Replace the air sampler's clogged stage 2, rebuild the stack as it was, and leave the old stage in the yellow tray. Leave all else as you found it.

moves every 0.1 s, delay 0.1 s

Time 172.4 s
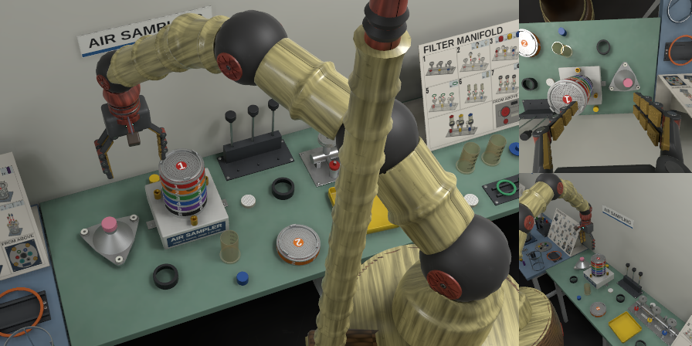C552 R434806503500600501406500465115e500676447

R545480519
R541499517
R533518513
R522537508
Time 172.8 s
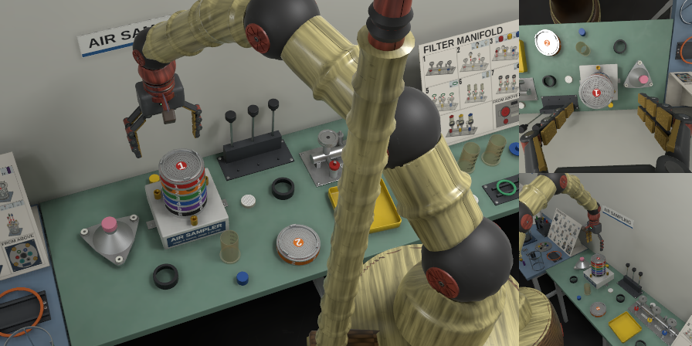C552 R451802510500600500406500465124e510667450

R512546505
R505547501500500500500
R502539499
R502526498
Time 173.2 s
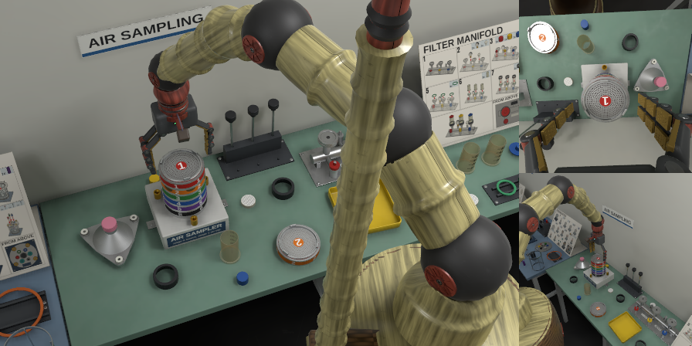C552 R455821513500600499406500465124e509677456

R502516498
R502506498
hold
hold
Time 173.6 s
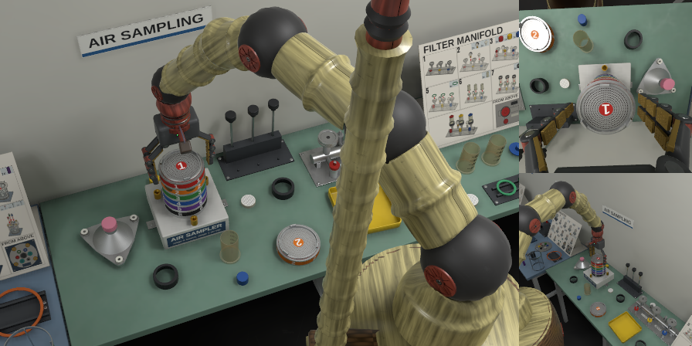C552 R455828512500600500406500465124e508683458

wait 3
R501498499500500500472
hold
hold
R501498499
hold
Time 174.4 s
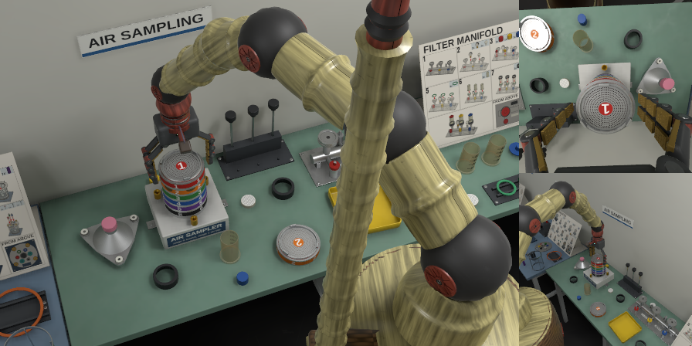C552 R455828512500600500406500465124e508683458

hold
hold
hold
hold
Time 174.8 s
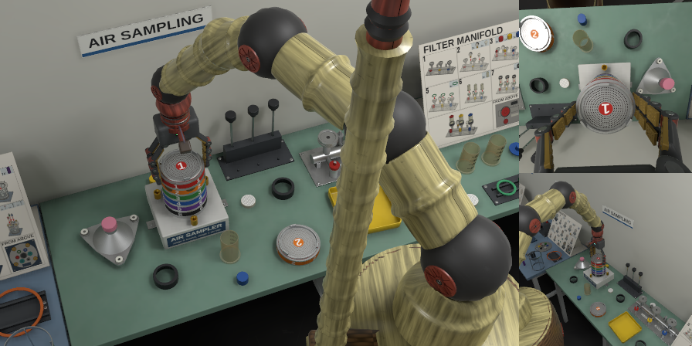C552 R455828513500600500406500465107e508683458

hold
hold
hold
hold
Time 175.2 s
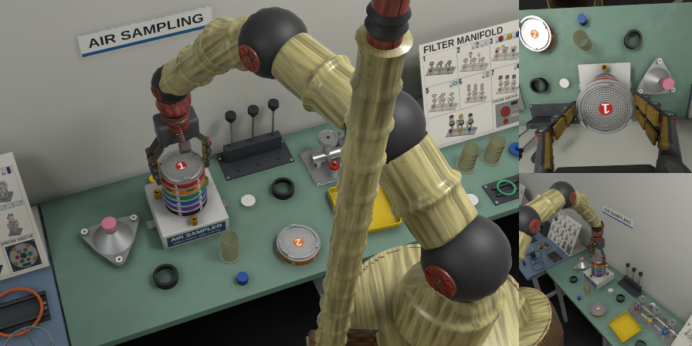C552 R455828513500600500406500465107e508683458

hold
R501490499
R501481499
R501472499
R500469496
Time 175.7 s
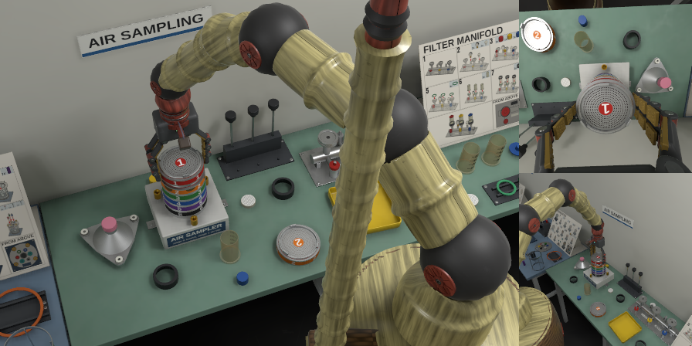C552 R455824513500600500406500465107e508681457

R494469489
R488474480
R480490468
R474504460
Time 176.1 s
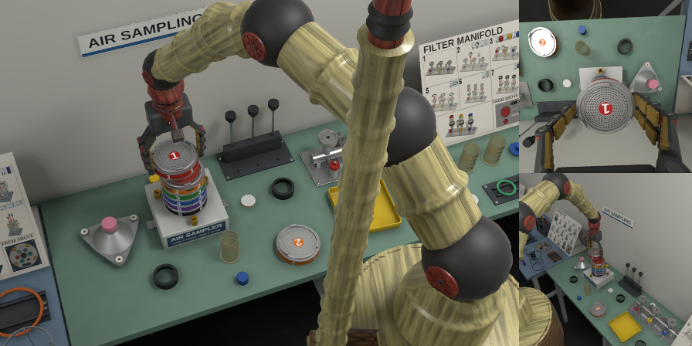C552 R450813505500600500406500465107e507672451

R472515455
R471517455
R471517455
R472516455
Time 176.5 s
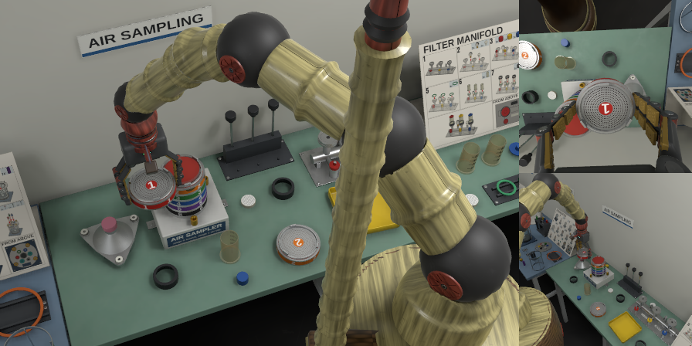C552 R439820489501600500406501465107e501675445

R471516455
R472518455
R472521457
R473526459
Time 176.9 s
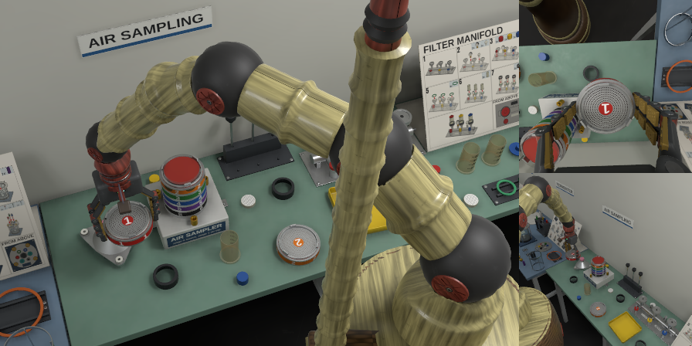C552 R427828471501600500406501465107e491681435

R476533463
R479538468
R484544475
R488548481
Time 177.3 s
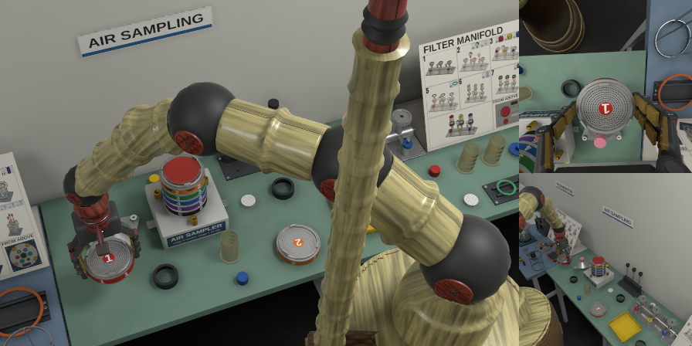C552 R416843456501600500406501465107e482693428

R494549488
R497547493e488548500
R500539497e490540504
R501529500
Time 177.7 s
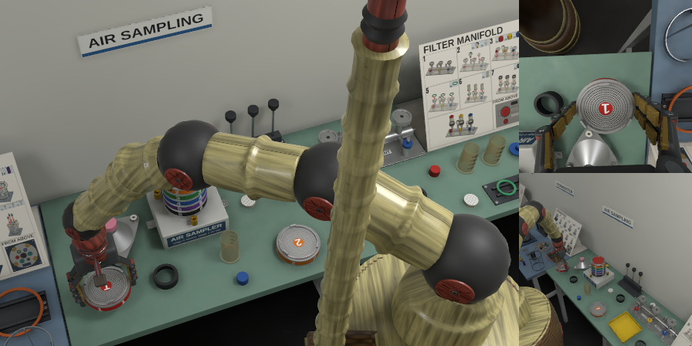C552 R413864451501600500406501465107e477711426

R502518500
R501510500
R501503500
hold
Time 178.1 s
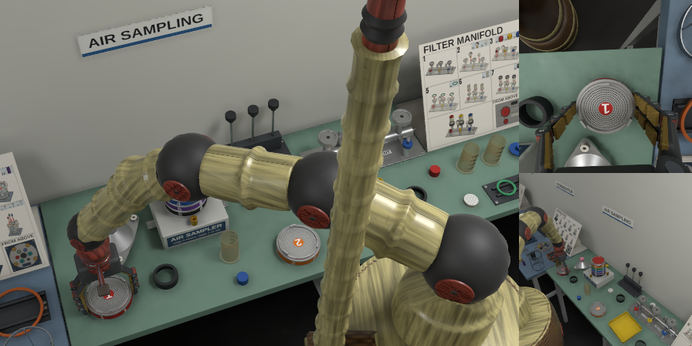C552 R413872451500600500406500465107e476720426

hold
hold
R501500499500500500513
hold
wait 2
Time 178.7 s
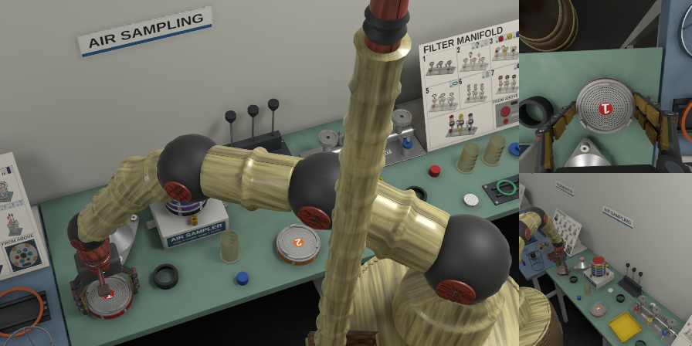C552 R413872452500600500406500465107e475720427

hold
hold
hold
hold
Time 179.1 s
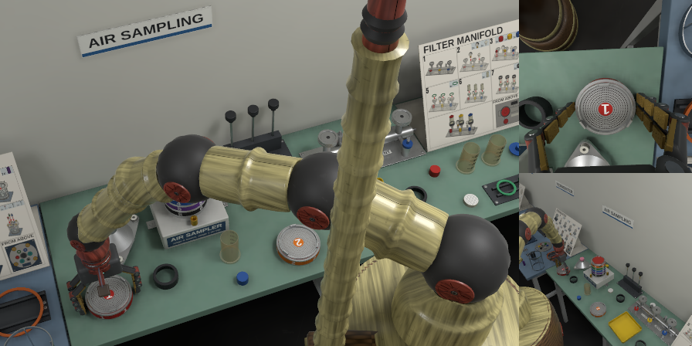C552 R413872451500600500406500465120e475721427

R501488499
R501476499500500501474
R501460500
R504451501
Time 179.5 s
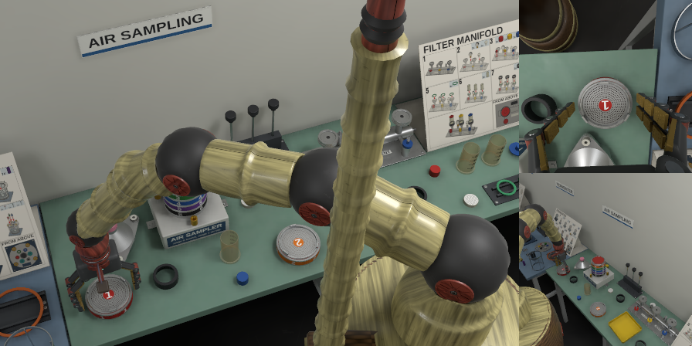C552 R413867451499600500406499465120e476716426

R504445504500499499500
R508445508500498499500
R512448515500498499500
R517451522500498499500
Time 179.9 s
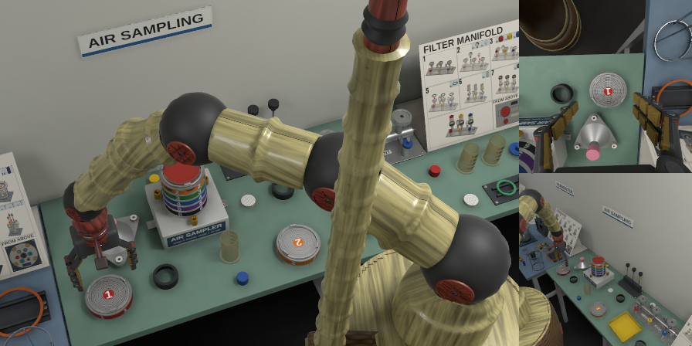C552 R415845454499600500407499463105e479697427

R522457529
R525463533500498499500
R528471537
R530476540500498499500
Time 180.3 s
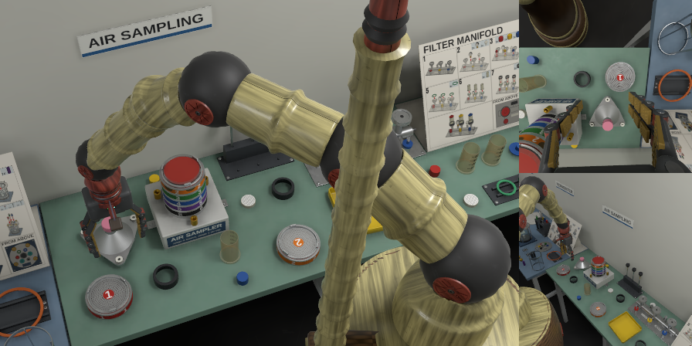C552 R424829467499600500408499461094e487682432

R531480542500498499500
R531482542
R531483542500498499500
R531482542
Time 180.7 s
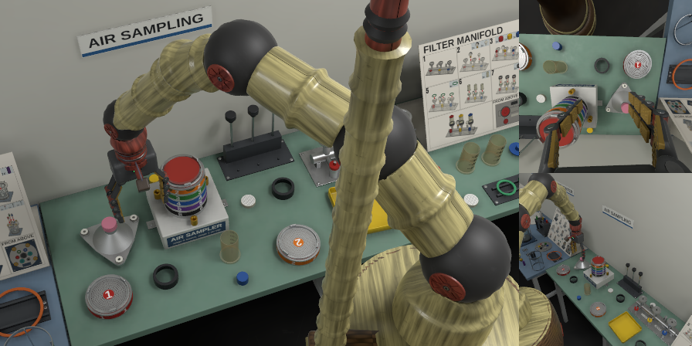C552 R438820487500600499409500458094e498674443

R532482542501498500500
R531482541
R528484537501499500500
R524488532500499499500
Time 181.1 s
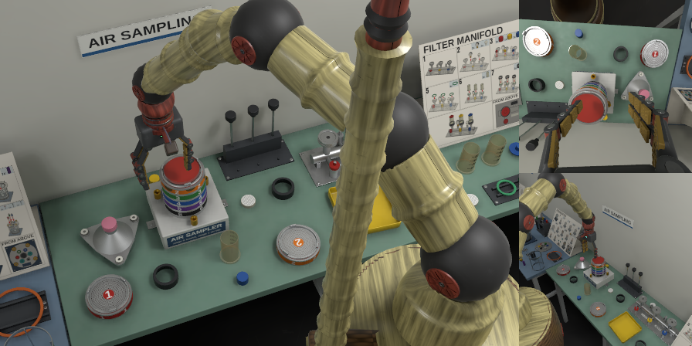C552 R449815503499600500410499456094e505671450

R518499523500498499500
R511509514
R506515505
R502512501
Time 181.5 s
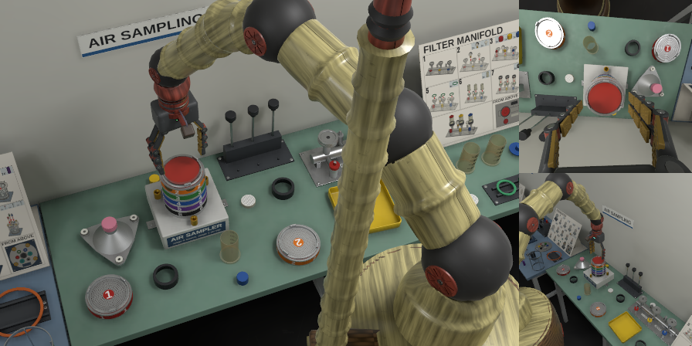C552 R455817512500600499411500455094e509674456

R502506498
hold
hold
R501498499
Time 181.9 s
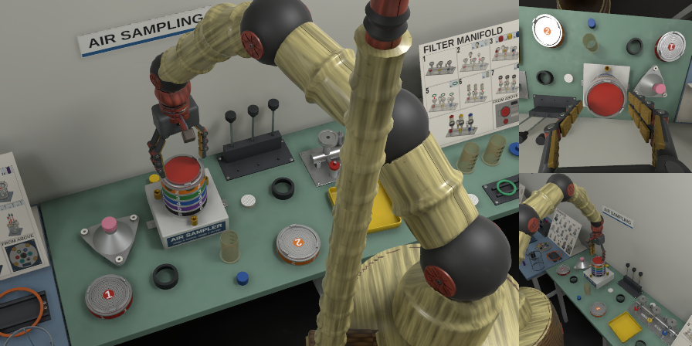C552 R456819512500600500411500455094e509675457

hold
hold
hold
hold
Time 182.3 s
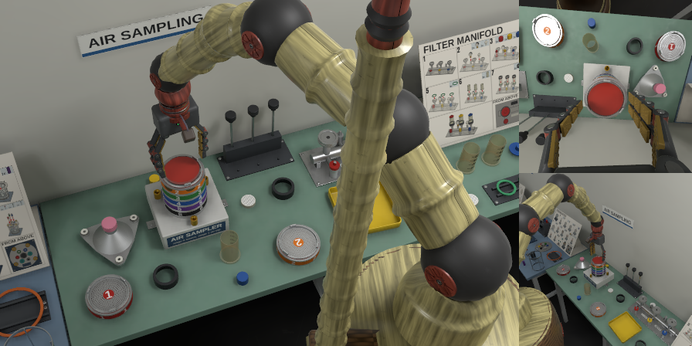C552 R455819512500600500411500455094e509676457

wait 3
R501506499
R501513499500499500500
R501517498
R501513499
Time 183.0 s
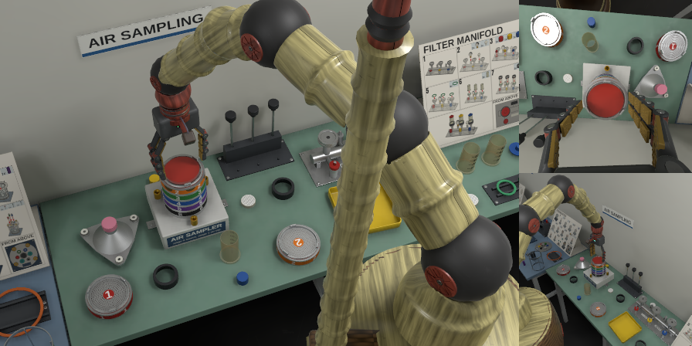C552 R455822512500600500411500454094e508678457

R501506499
hold
hold
hold
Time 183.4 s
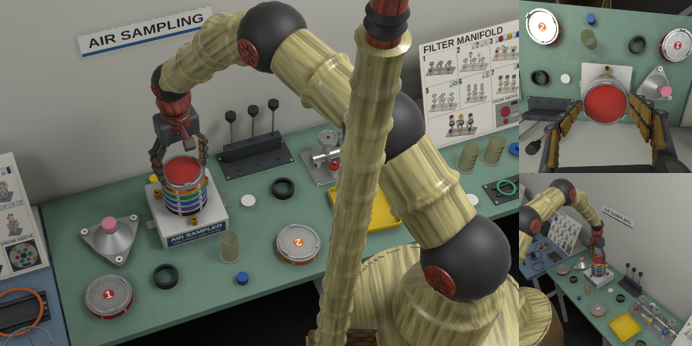C552 R455826512500600500411500454094e507681458

R501498499501500500491
hold
hold
hold
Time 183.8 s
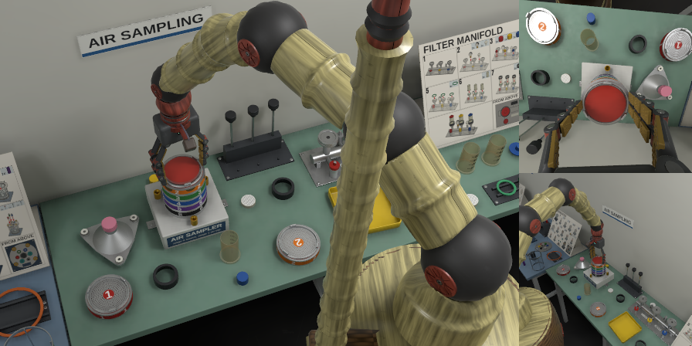C552 R455826512500600500411500454094e507681458

hold
hold
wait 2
R501491499
R501483499
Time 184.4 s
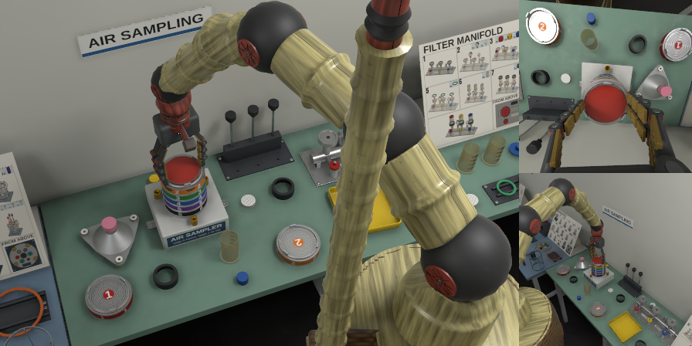C552 R455826512500600500411501454086e507681458

R501476499500502501500
R504473498500504501500
R511472495500508500500
R518474492500511500500
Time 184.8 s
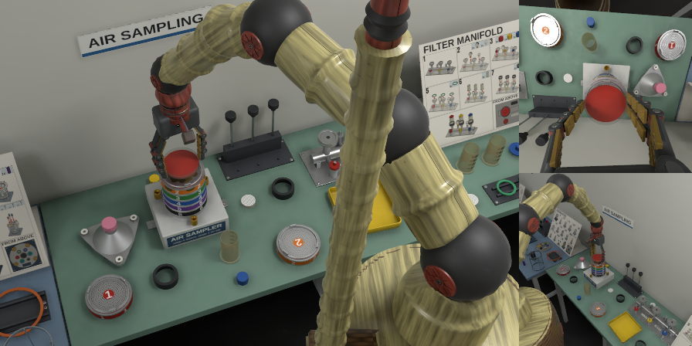C552 R456818512500600500410500456086e509674456

R531487488499514500500
R541502485499516500500
R548513482499517499500
R548516482500517499500
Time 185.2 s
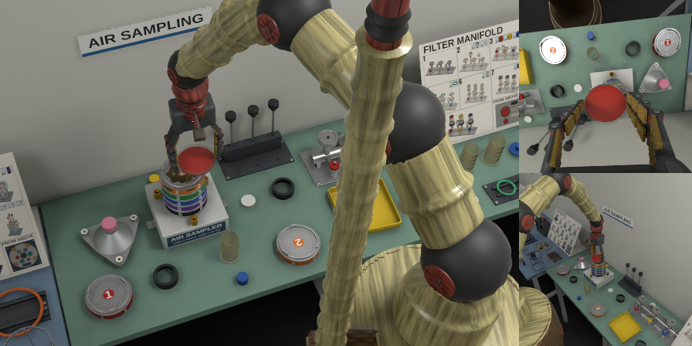C552 R467813508499600500403499474086e516665454

R549518481500518500500
R549519481500518500500
R550518481500518499500
R550518481500518499500
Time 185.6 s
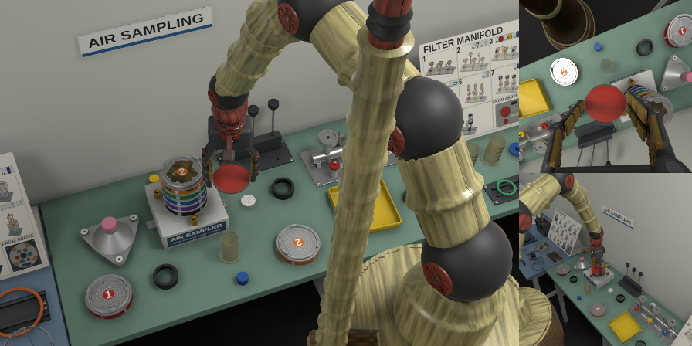C552 R487821500499600500400499500086e523663455

R549519481500518500500
R548519482500518500500
R547522482500518500500
R544526483500518499500
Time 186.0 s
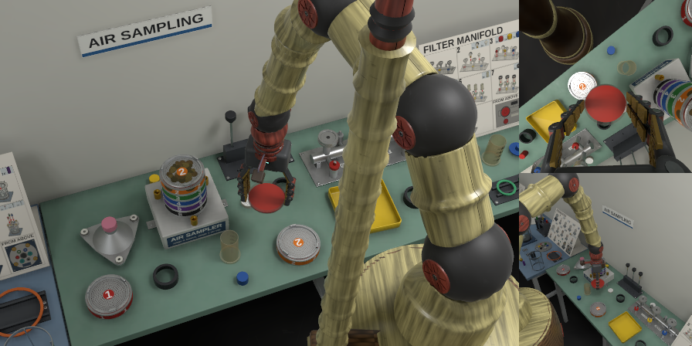C552 R507830493499600500404499526086e531663458

R537534486500517499500
R528540489500517500500
R518540492500515500500
R509535496500513500500
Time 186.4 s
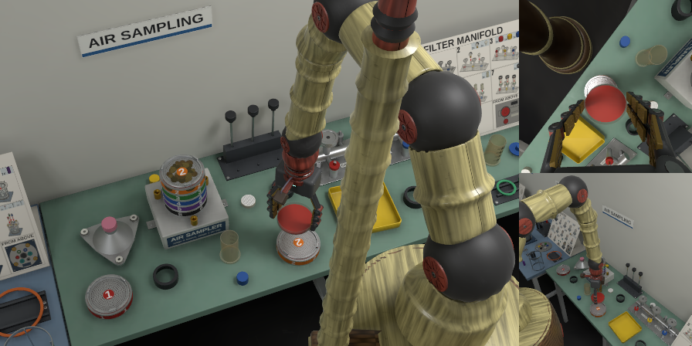C552 R524846487500600500415500553086e535677467

R503525499
R502516499
R501506499501500500500
hold
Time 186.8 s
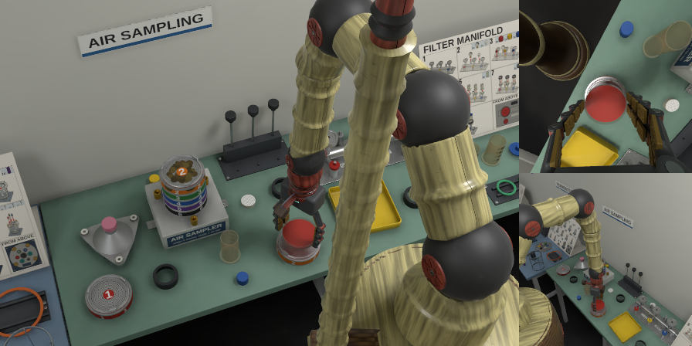C552 R525856487500600500420500560086e535684469

R501498499
hold
hold
hold
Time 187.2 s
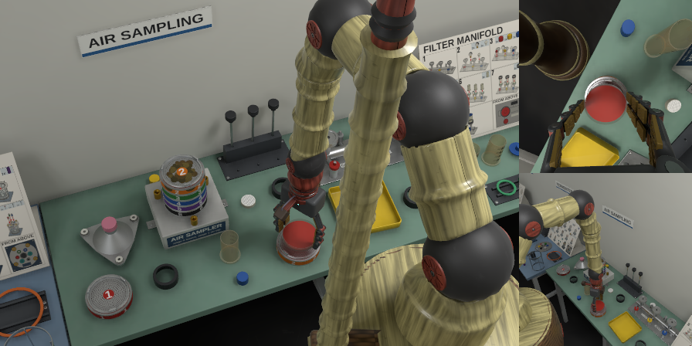C552 R525857487500600500420500560086e534684470

R500498500
hold
hold
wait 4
R500506499
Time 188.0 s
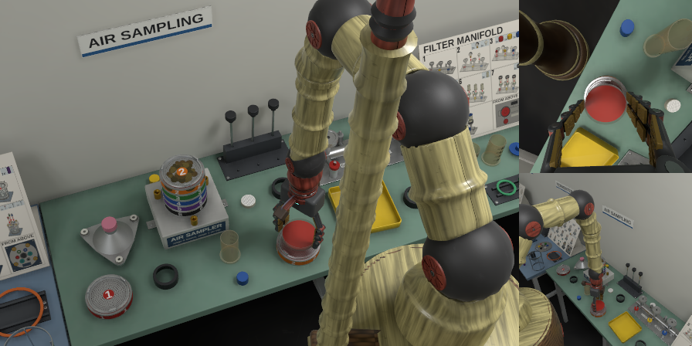C552 R525857487500600500420500560086e534684470

R500513499
R501514499
R501510500
R501508499
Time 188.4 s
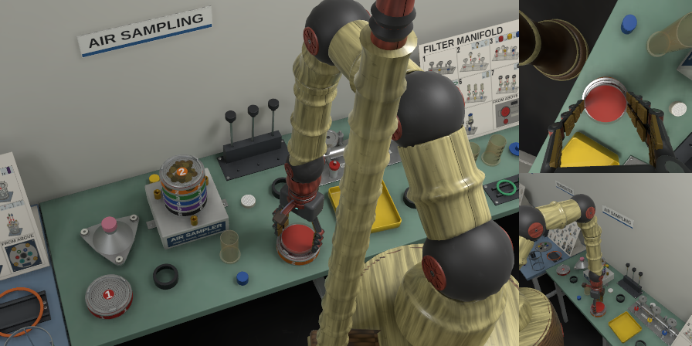C552 R524862487500600500420500560086e533689471

R501507498
R501503499
hold
hold
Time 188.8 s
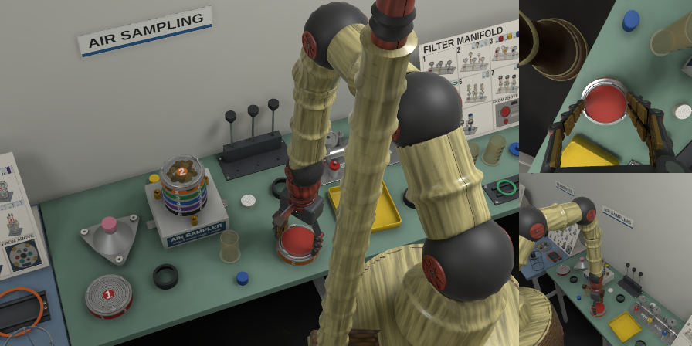C552 R525865487500600500420500560086e533692472

R501499499500500500509
hold
hold
hold
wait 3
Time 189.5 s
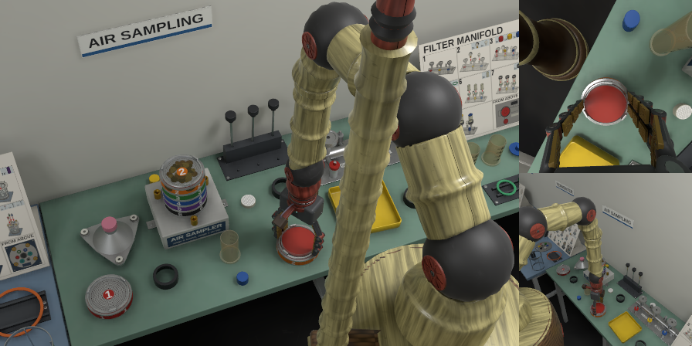C552 R525865487500600500420500560094e533692472

hold
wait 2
R501490499
R500480500500500500529
R496470502500498500500
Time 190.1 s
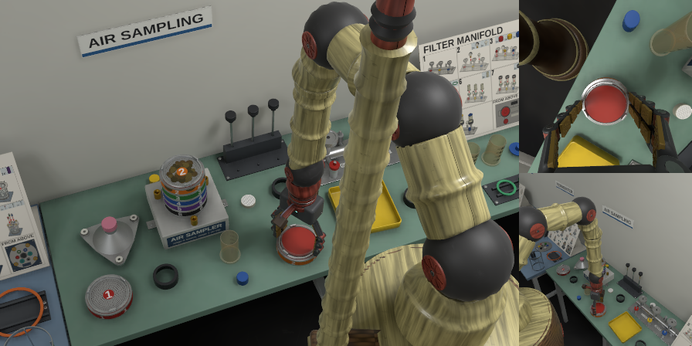C552 R525864487500600500420500560095e533691471

R490465502500496500500
R478463507500491500500
R467463512500486500500
R460463515500484500500
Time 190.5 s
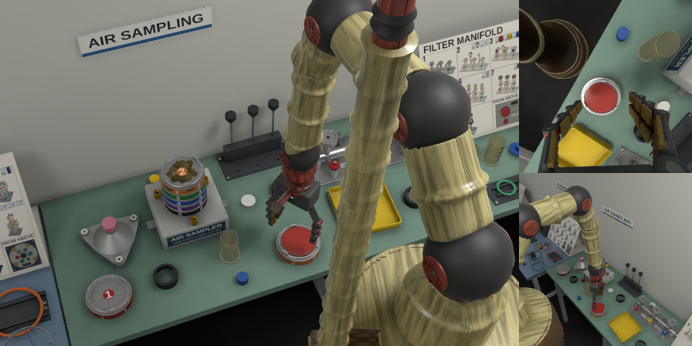C552 R520851488500600500416500554095e532679467

R459464515500483500500
R460463515500483500500
R461463514499483500500
R461463514499484501500
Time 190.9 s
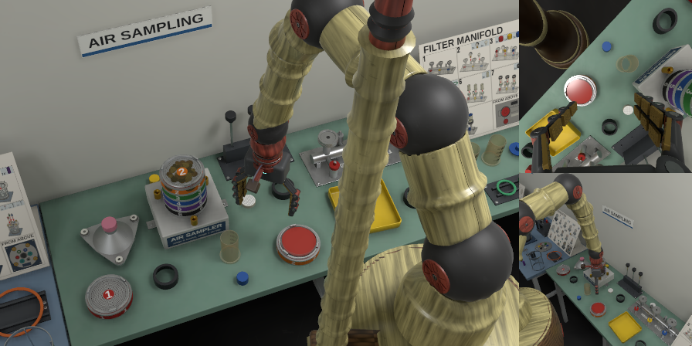C552 R503836495501600501405500533117e526670460

R461463514500484501500
R461463514500484500500
R460463514500483500500
R460464514500483500500
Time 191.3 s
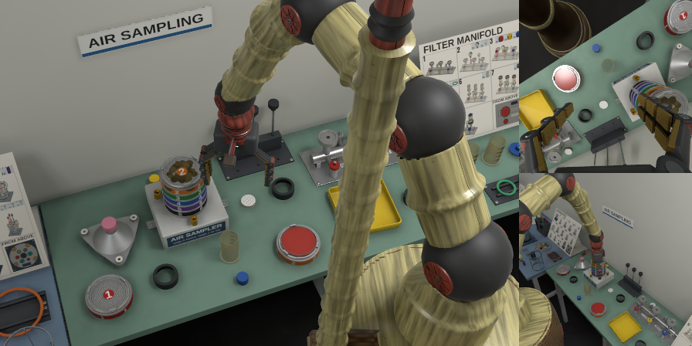C552 R486821501500600500400500509124e522663455

R460465515500483501500
R459471515500483501500
R459481515500484501500
R465500512500486500500
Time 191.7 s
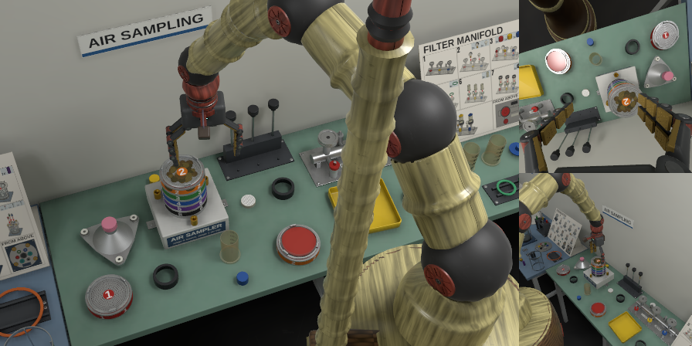C552 R469808508500600500401500484124e518662452

R471518510500488500500
R482537506500492500500
R491546503500496501500
R499546500
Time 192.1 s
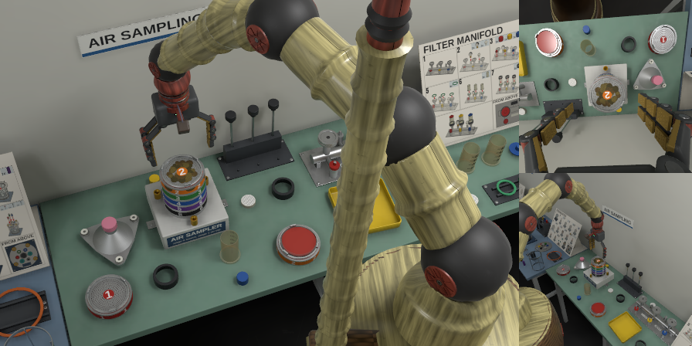C552 R455814513501600500406501467125e510673456

R501539499
R502527498501500501500
R502517498
R501507499
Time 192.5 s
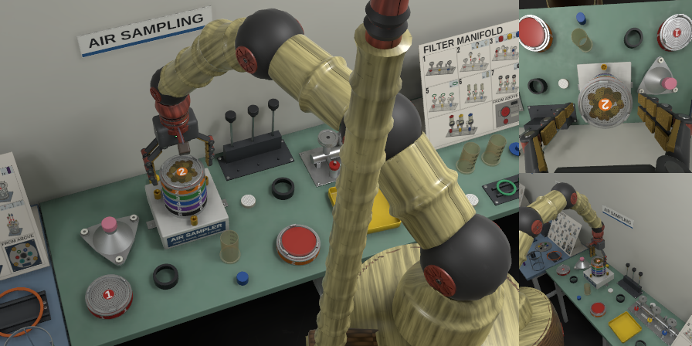C552 R455831513501600499406500466124e506686459

R502502499501500501500
hold
hold
hold
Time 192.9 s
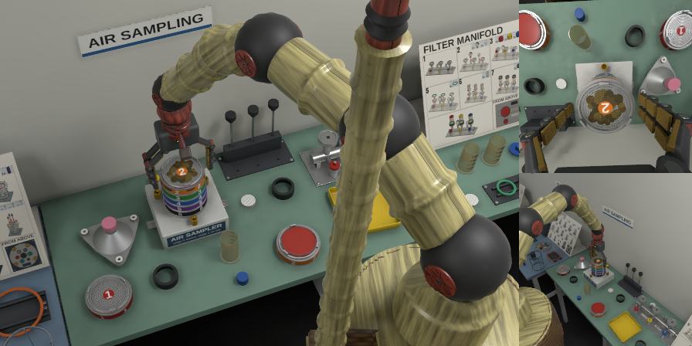C552 R455833513500600500406500465124e506687460

hold
R501498499500500500472
hold
hold
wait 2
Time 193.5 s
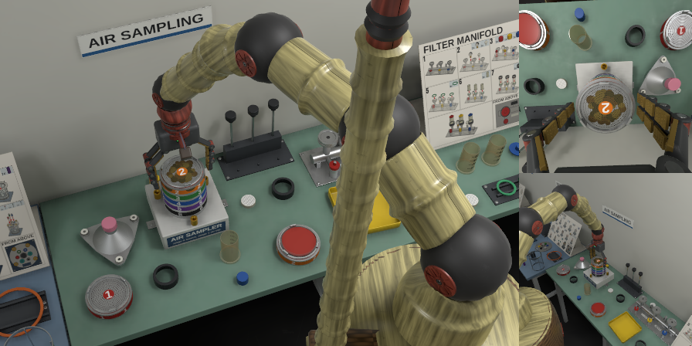C552 R455833513500600500406500465115e506687460

hold
hold
hold
hold
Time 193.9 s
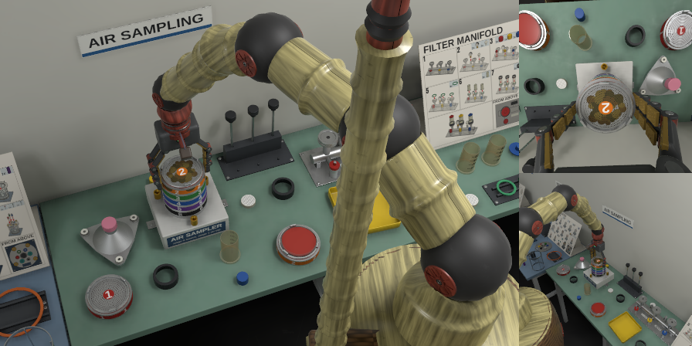C552 R455833513500600500406500465107e506687460

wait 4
R501498498
hold
hold
R501490498
R502482498
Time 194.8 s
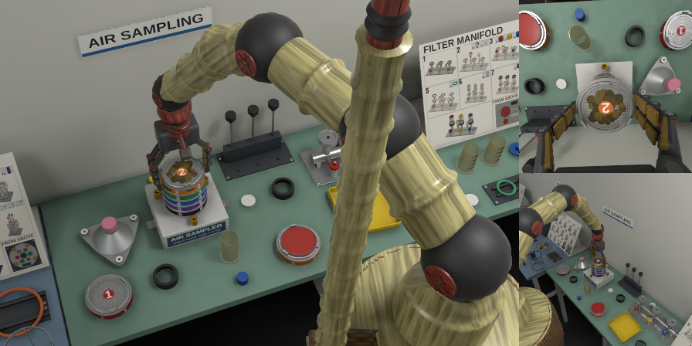C552 R455833513500600500406500465107e506687459

R501474499500499500500
R504472499500498500500
R510470499500497500500
R520472499500495500500
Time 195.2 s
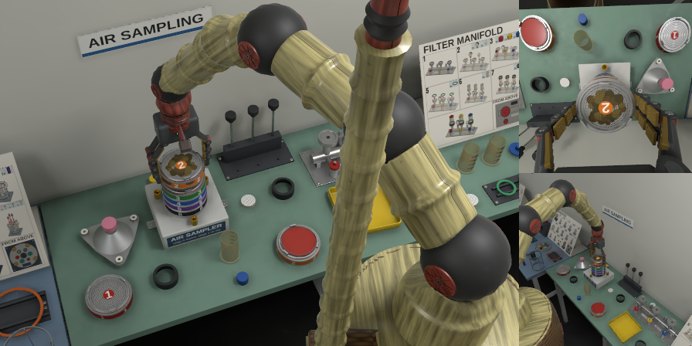C552 R455825513500600500407500464107e508681458

R533484500500494500500
R544499501500493500500
R550510500499493499500
R551513501500492499500
